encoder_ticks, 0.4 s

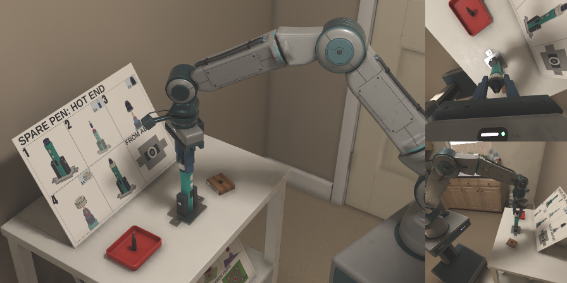R joints -21 39 19 80 -13 63 144, 554 326 160, 0 0 -100, 98 -20 0, 34. Torso joints 483. Camera -437 1085 1151, 61 -52 -60, -65 -76 0
1807,2490,2269,2957,1894,2766,3689,34,483

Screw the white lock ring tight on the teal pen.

1805,2490,2266,2954,1896,2773,3697,56,483
